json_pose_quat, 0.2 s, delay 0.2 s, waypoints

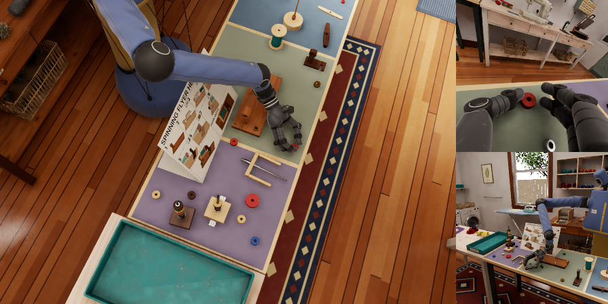R 1038 -174 32, 85 -21 -48, -8 -96 28, 30, tips 0 -26 175, 15 26 177, -15 26 177. Base. Camera 1157 -827 1430, -20 30 -93, 78 63 3
{"arm": {"position": [1.038, -0.174, 0.032], "rotation": [0.141, 0.860, 0.034, 0.490], "gripper": 0.030, "thumb": [0.000, -0.026, 0.175], "index": [0.015, 0.026, 0.177], "middle": [-0.015, 0.026, 0.177]}, "base": [0.000, 0.000, 0.000]}

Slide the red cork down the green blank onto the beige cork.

{"arm": {"position": [1.038, -0.174, 0.021], "gripper": 0.034, "thumb": [0.000, -0.029, 0.177], "index": [0.015, 0.028, 0.178], "middle": [-0.015, 0.028, 0.178]}}
